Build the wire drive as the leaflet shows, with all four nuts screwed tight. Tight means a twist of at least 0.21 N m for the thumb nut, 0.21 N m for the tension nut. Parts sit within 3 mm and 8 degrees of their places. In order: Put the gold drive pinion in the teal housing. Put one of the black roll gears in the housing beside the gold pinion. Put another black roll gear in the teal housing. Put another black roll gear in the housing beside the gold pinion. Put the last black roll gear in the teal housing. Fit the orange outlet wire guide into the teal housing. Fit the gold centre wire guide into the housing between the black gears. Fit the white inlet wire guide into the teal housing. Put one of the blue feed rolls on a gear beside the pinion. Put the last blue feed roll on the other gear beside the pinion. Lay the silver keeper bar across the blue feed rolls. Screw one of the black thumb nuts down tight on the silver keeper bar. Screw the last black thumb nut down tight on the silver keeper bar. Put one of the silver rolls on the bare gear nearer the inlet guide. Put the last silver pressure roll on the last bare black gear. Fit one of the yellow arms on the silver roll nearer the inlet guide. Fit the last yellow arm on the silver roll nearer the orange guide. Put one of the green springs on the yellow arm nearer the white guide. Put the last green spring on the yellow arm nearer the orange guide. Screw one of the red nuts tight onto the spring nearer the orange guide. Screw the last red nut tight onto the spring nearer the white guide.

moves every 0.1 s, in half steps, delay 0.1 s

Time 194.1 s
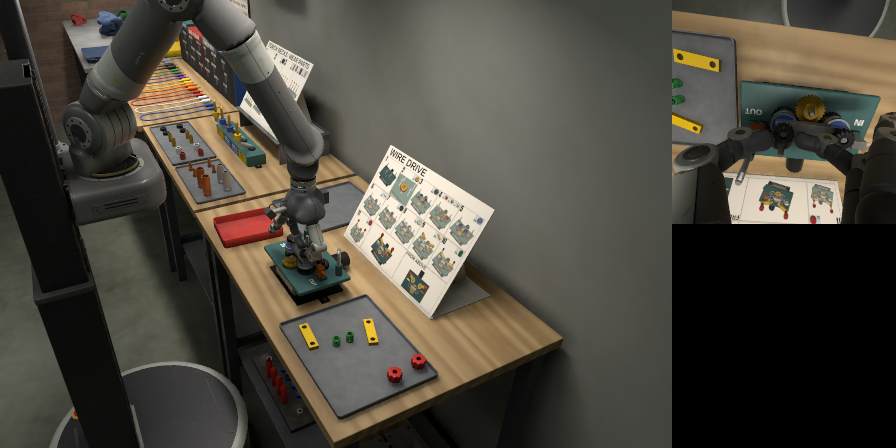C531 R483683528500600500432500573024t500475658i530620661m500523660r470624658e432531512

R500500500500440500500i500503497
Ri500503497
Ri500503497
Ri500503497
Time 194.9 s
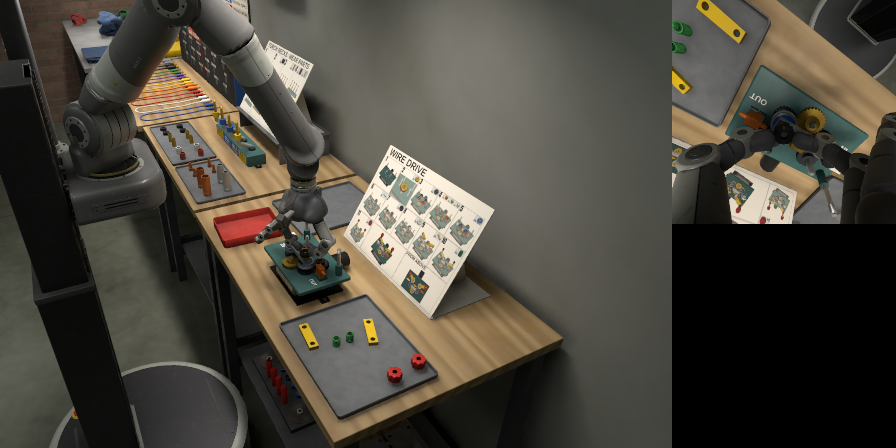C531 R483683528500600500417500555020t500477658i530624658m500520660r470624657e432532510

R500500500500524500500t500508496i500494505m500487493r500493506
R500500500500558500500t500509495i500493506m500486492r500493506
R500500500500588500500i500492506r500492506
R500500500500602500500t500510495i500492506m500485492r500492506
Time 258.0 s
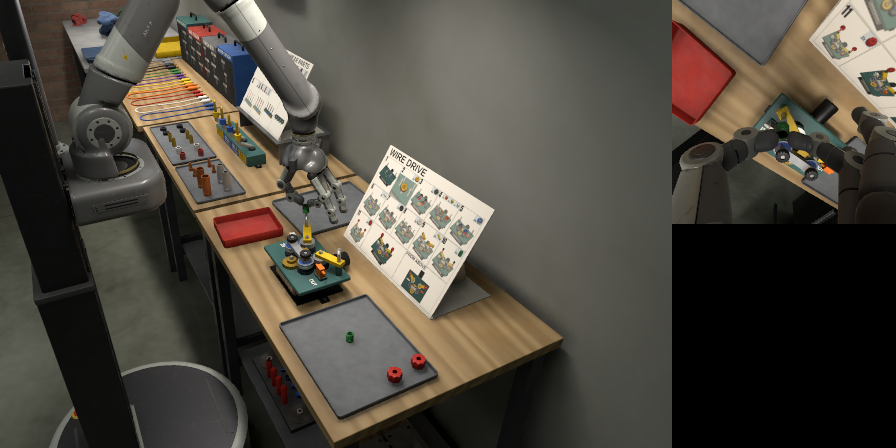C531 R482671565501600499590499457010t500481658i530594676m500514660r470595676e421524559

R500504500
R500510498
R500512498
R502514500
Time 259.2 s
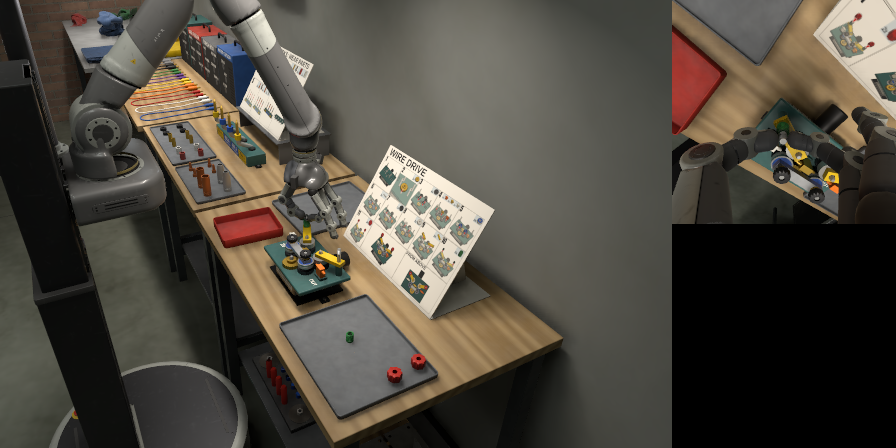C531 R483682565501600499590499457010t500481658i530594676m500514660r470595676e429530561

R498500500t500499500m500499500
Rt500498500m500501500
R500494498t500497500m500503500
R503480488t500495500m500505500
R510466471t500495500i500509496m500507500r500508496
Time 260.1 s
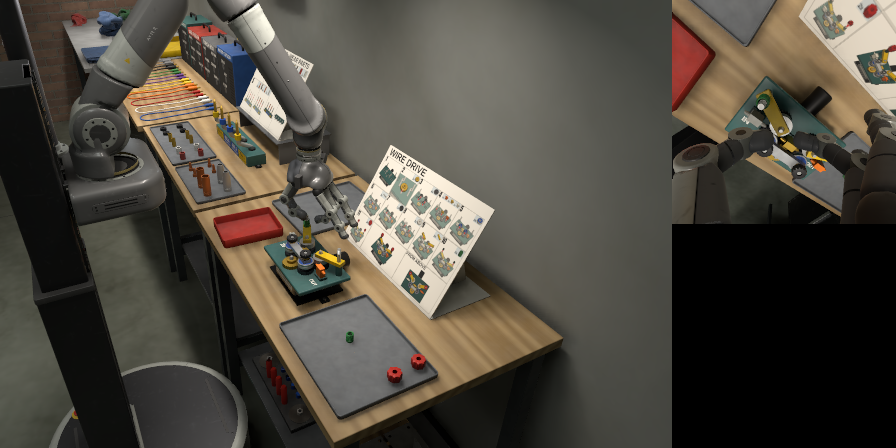C531 R487676551501600499592498460023t500476658i530610668m500522660r470609669e428527553

R540502376500494500500i500510492r500510492e533516430
R540506378500494500500t500501500i500506495r500507494e533520430
R540522380500496500500t500501500i500503497r500505496e538532434
R538540384500496500500i500502498e544544435
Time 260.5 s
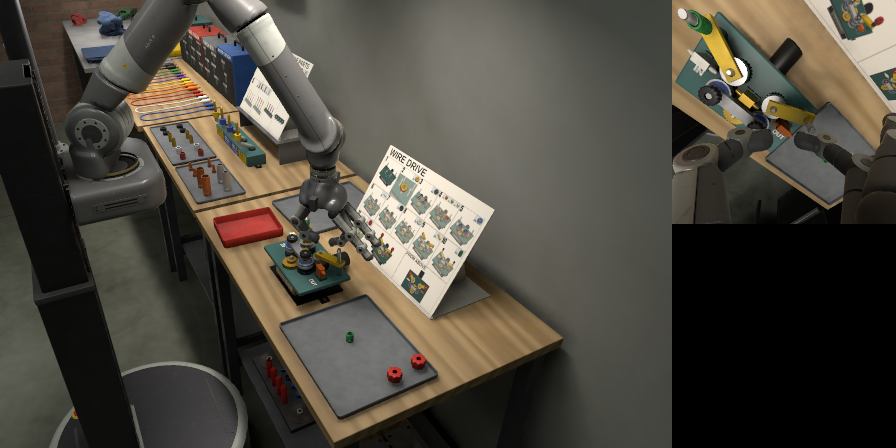C531 R497677521501600500594499465024t500475658i530624658m500522660r470623658e437533534

R537550386498494498500e546552433
R537554388498494498500
R535556392500496498500
R533554400500496498500
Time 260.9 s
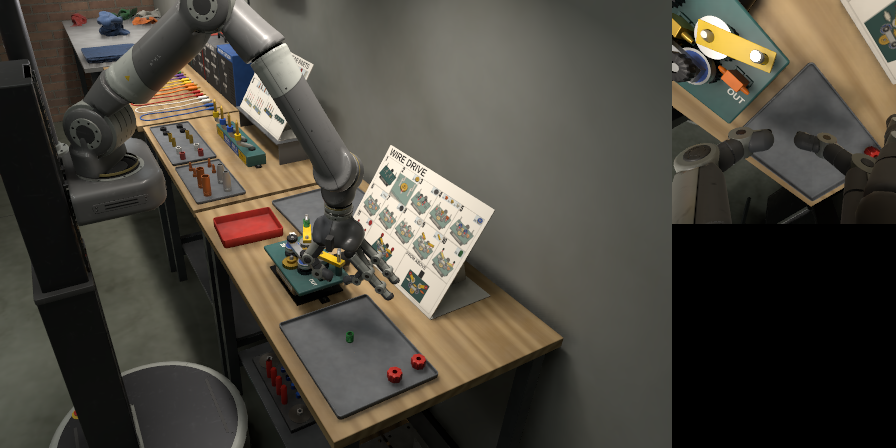C531 R505687499501600500595499468023t500476658i530625657m500522660r470625657e445542523

R525548423498496498500
R517540453
R509522481
R502506496
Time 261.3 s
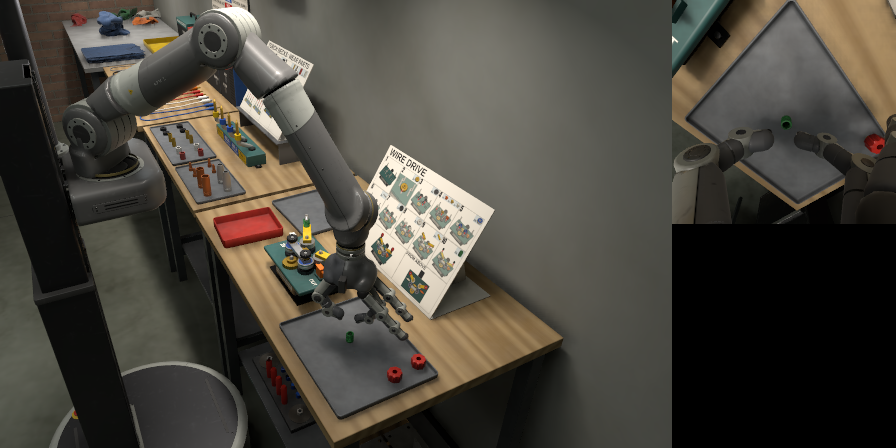C531 R510698481501600500596499471023t500476658i530625657m500522660r470625657e452555511

hold
hold
R500518500
R498536500
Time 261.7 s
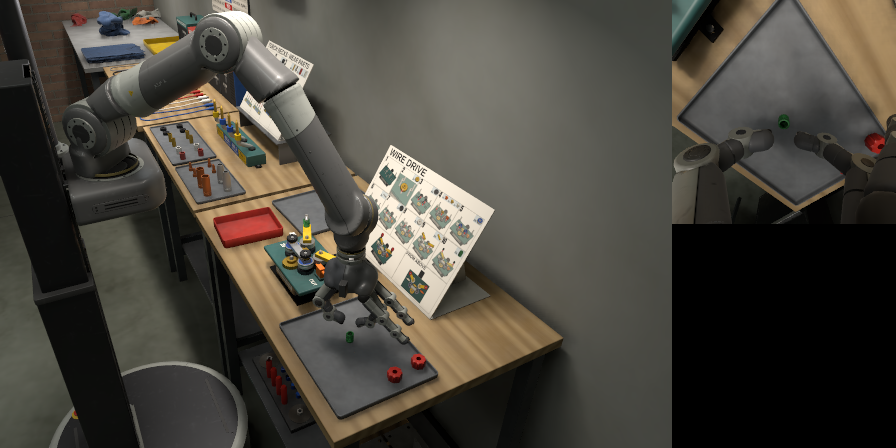C531 R510699481501600499596498471023t500476658i530625657m500522660r470625657e452556511

R498538502
R500528502
R502516500
R500506500
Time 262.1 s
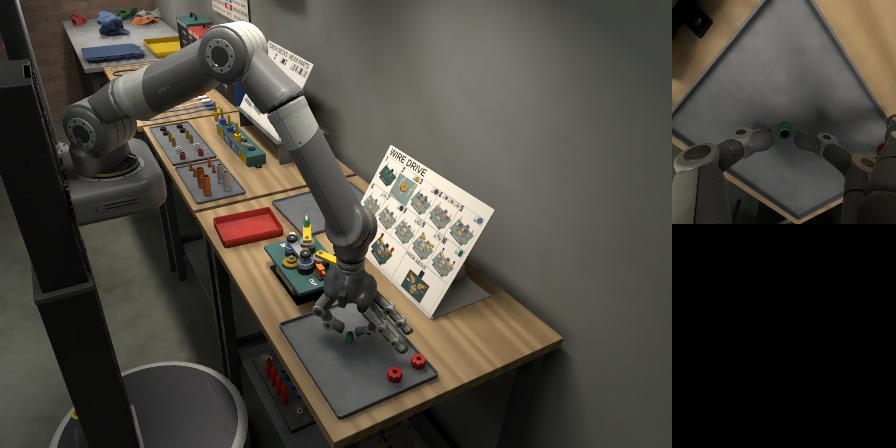C531 R510706481501600499596499471023t500476658i530625657m500522660r470625657e454560510

hold
hold
Rt500504500m500495500
Rt500505500
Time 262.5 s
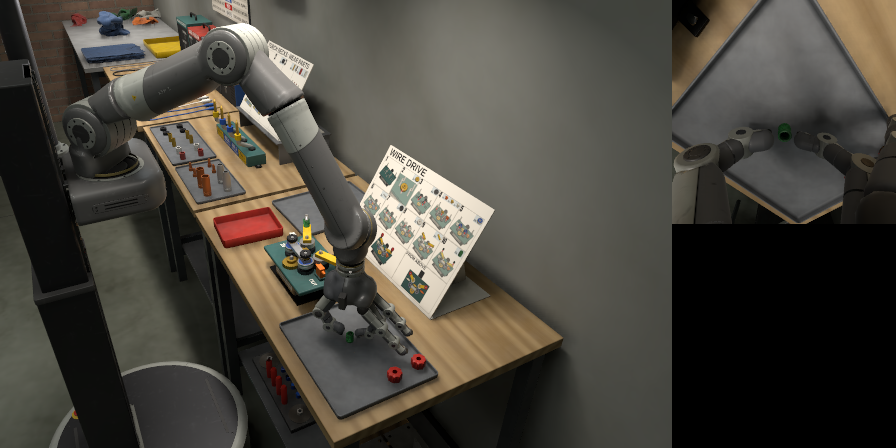C531 R510707481501600499596499471022t500476658i530625657m500521660r470625657e454560510

Rm500495500
Rt500504500m500495500
Rt500503500m500495500
Rt500503500m500495500
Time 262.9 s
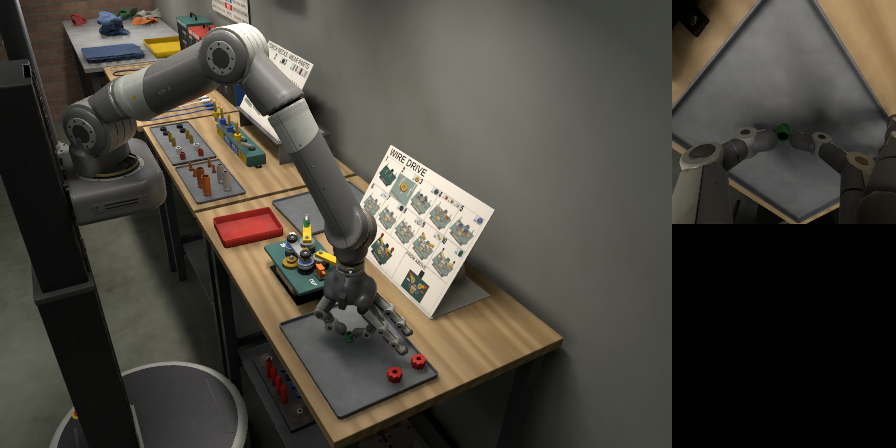C531 R510707481501600499596498471011t500481658i530625657m500516661r470625657e454560510

Rt500500499m500497498
Rt500502498i500496504m500495497r500497502
Ri500493506r500495504
R500498500t500504498i500493506m500494497r500494505
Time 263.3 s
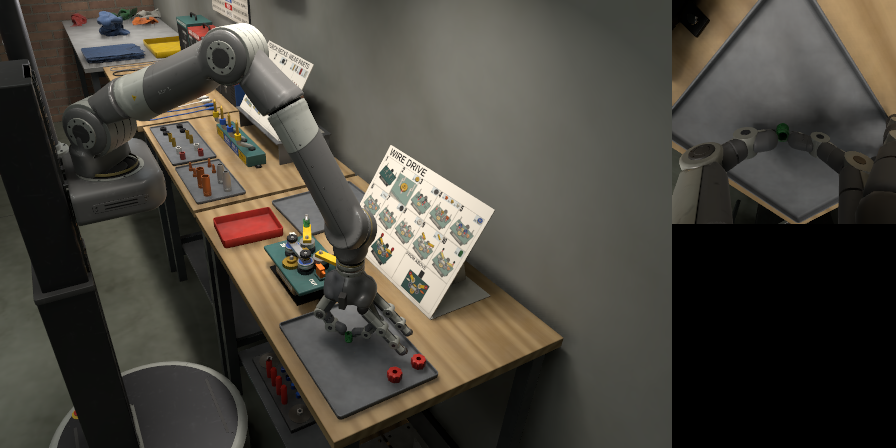C531 R510706481501600499596499471011t500481658i530622660m500515660r470622659e454560510

R500496500t500505498i500494505m500493497r500492506
R500492500t500505497i500493505r500492506
R500488504t500506497i500493505m500492496r500492506
R497470516500498500500i500494504m500491496r500492505
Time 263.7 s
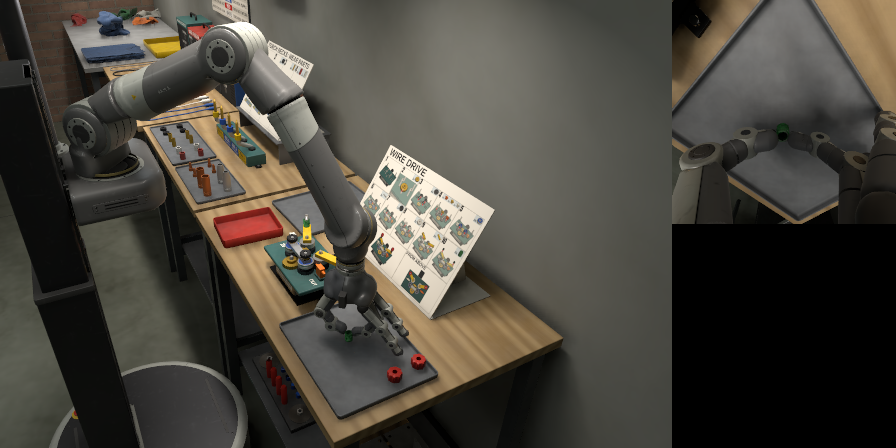C531 R510705481501600499596499471010t500481658i530613666m500515660r470613666e454559510

R496450536t500507497i500493504m500490495r500492505
R492432566t500507496i500493504m500489494r500492505
R488424589500498500500t500508496i500492505m500488494r500492505
R487420601i500492505m500487493r500492504
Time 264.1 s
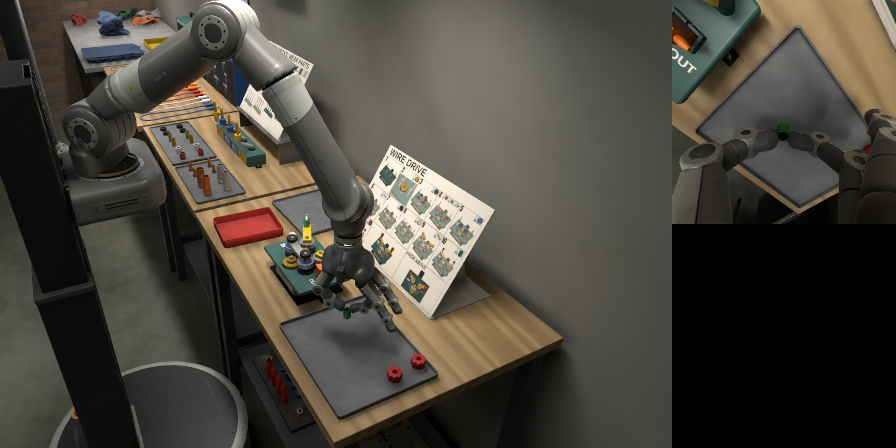C531 R508691494502600499596498472010t500481658i530605671m500515661r470604672e448546519

R485420603500498502500i500492504
R485422599t500508495i500495502r500495502
R486428595502498502500i500496501r500497502
R489450581i500497501r500497501
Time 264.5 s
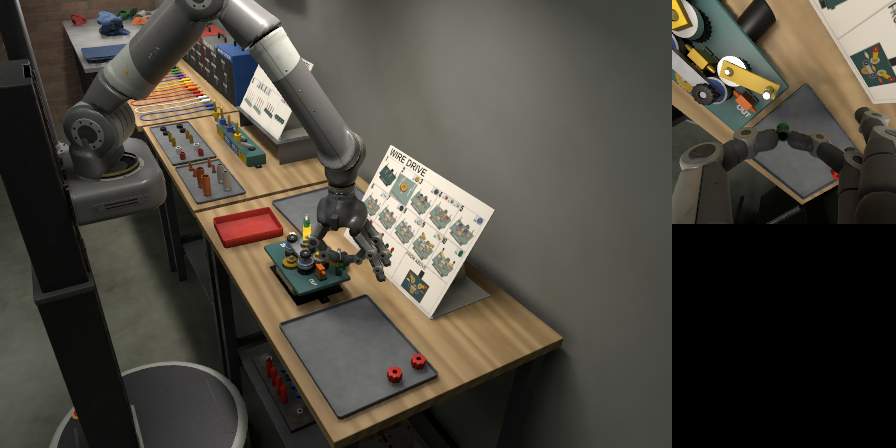C531 R505674516502600500596498473010t500481659i530597675m500514660r470597675e438533533

R492474560500498502500
R496490532
hold
hold
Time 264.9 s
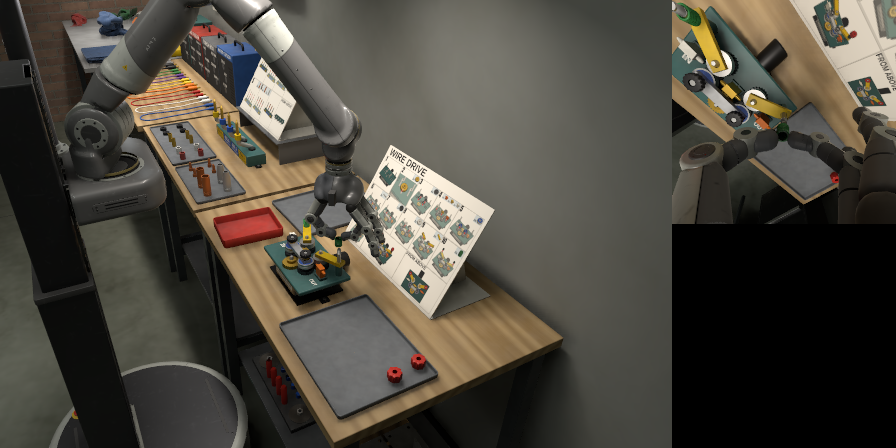C531 R504671525502600499597498474010t500481659i530595676m500514660r470594676e435531538

hold
hold
hold
R502506500
R502510502
